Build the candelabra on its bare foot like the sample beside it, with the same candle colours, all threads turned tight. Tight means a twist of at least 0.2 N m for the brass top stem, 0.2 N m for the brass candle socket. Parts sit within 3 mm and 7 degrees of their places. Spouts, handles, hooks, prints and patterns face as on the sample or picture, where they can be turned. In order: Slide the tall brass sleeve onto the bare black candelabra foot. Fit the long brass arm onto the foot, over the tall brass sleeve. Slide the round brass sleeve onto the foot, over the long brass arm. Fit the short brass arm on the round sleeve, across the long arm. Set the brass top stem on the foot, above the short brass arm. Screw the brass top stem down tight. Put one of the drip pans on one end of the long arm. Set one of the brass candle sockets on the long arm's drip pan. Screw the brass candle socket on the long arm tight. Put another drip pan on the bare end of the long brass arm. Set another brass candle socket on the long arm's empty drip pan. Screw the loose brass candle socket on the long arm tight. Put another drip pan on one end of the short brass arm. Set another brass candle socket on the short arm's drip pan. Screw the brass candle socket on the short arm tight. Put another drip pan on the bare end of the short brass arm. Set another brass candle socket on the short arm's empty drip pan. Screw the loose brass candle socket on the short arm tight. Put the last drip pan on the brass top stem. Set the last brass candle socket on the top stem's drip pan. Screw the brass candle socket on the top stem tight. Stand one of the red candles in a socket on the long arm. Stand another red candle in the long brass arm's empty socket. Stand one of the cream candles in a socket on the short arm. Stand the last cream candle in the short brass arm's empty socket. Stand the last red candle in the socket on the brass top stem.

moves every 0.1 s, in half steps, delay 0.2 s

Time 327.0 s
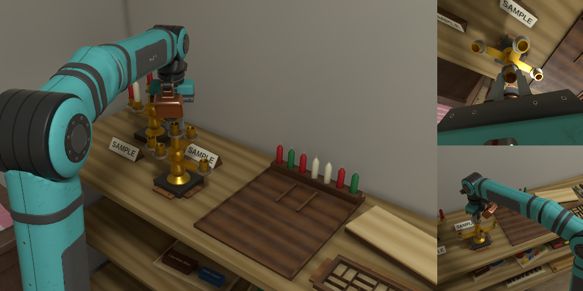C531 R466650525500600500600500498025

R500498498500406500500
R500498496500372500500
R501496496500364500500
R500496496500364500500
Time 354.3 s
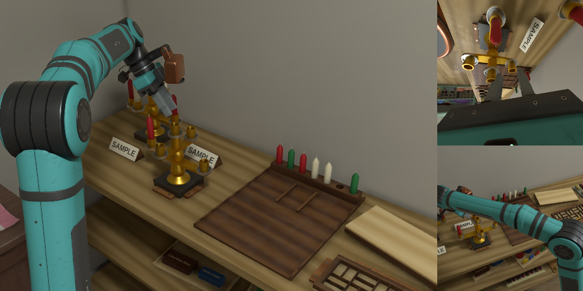C531 R466646538548587488523501597032

R633528480
R633530480502498498500
R633532480
R633532480
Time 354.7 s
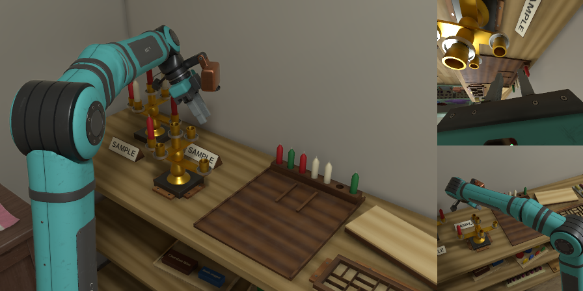C531 R490651535548587488522501597032

R631532481
R631532481
R631534481502498500500
R633532481
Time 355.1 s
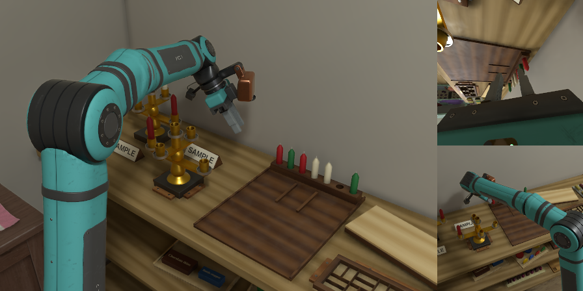C531 R516658532548587489522501598032

R633532481
R631532482
R625532484
R605526484
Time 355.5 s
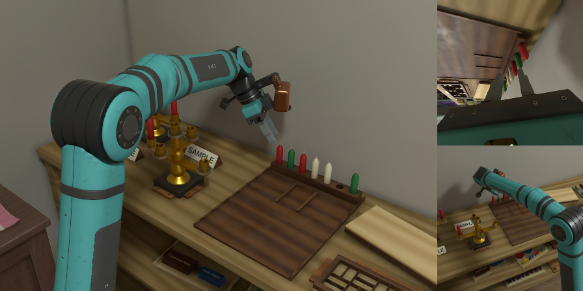C531 R537663530548587490521500598032

R579518487
R545508492
R520502496
hold
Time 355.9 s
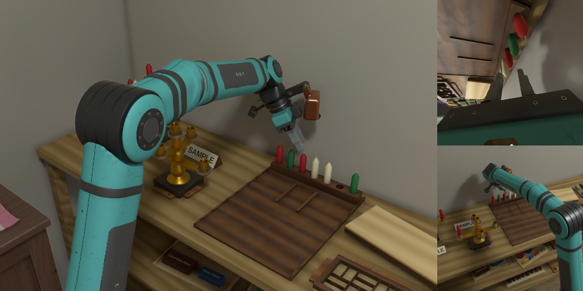C531 R554668527548587490521500598032

hold
R500512498
R500530498
R500546498
R500550498
